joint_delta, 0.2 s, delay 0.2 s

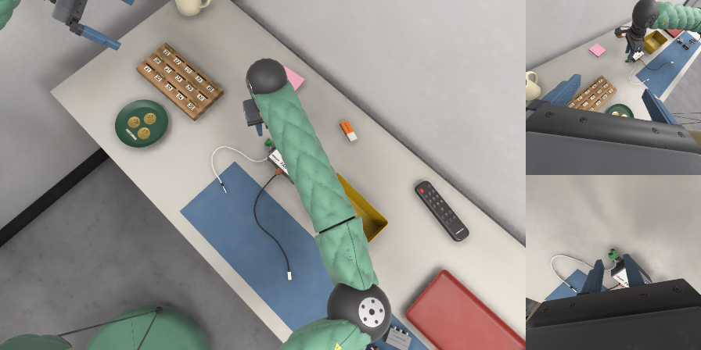R joints 81 17 -79 80 -99 102 9, 860 41 69, -6 -8 -100, 79 -61 0, 36. L joints 53 58 -22 105 -79 80 -22, 779 376 317, 37 -69 -62, -87 -49 3, 110. Torso joints 610. Camera 507 -217 1012, 24 19 -95, 61 -80 -1

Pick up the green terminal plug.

R496491496488497498497500
